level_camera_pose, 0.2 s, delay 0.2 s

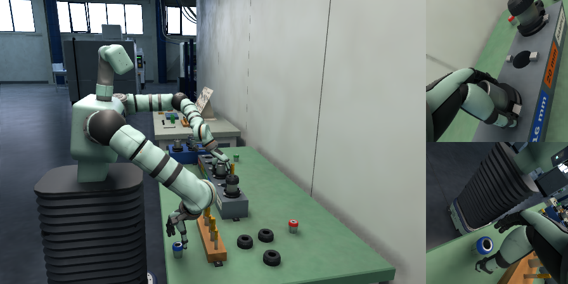R -101 514 797, 0 100 0, -59 0 81, 66, tips 13 0 105, 20 79 106, 5 79 105. L 40 488 1263, 1 100 0, -93 1 36, 55, tips 13 -3 106, 20 -70 105, 5 -71 105. Camera 576, 0 26 97, 100 -1 0
R475629449500600500441500581066t500500500i500500500m500500500 L510622566501600500407501536055t500500500i500500500m500500500

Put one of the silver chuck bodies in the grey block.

R475634450500600500441500581037t500515500i500486500m500483500 L510621566500600500407500536059t500501500i500499500m500499500
